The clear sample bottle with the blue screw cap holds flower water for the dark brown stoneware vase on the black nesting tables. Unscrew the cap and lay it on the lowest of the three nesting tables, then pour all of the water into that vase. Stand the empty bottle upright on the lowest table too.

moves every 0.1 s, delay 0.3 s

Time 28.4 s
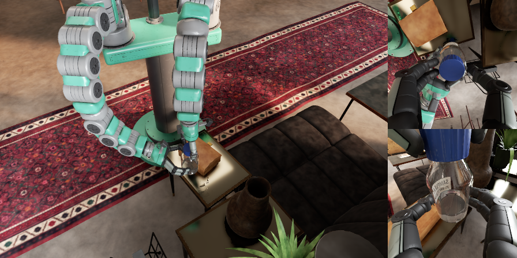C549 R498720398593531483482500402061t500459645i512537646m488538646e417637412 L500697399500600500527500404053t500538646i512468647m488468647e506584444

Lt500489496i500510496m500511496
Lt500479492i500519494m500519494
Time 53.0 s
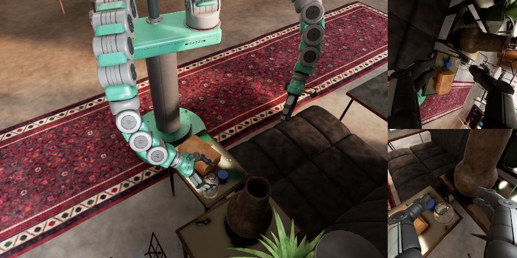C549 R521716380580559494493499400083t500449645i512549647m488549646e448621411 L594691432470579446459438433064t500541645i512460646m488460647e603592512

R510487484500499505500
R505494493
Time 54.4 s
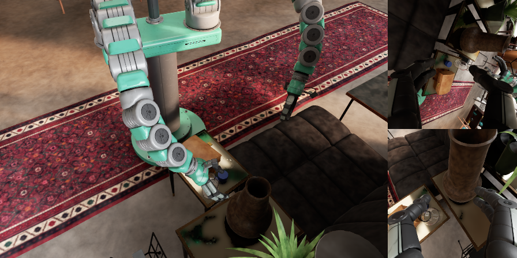C549 R528705366571571499499500400083t500449645i512549647m488549646e459610406 L594691432470579446459438433064t500541645i512460646m488460647e603592513

hold
hold
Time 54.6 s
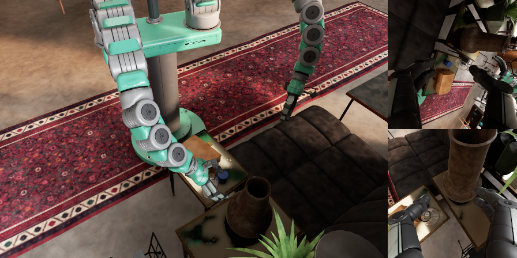C549 R528705366571571499499500400083t500449645i512549647m488549646e459610406 L594691432470579446459438433064t500541645i512460646m488460647e603592513

hold
hold
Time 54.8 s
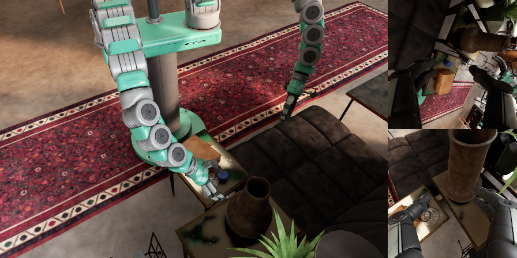C549 R528705366571571499499500400083t500449645i512549647m488549646e459610406 L594691432470579446459438433064t500541645i512460646m488460647e603592513

hold
hold
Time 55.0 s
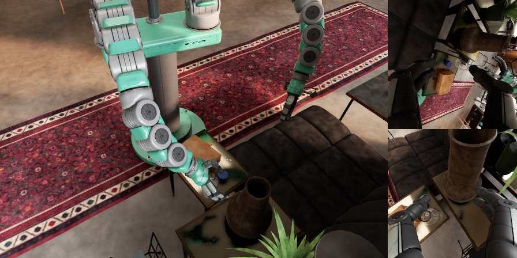C549 R528705366571571499499500400083t500449645i512549647m488549646e459610406 L594691432470579446459438433064t500541645i512460646m488460647e603592513

done
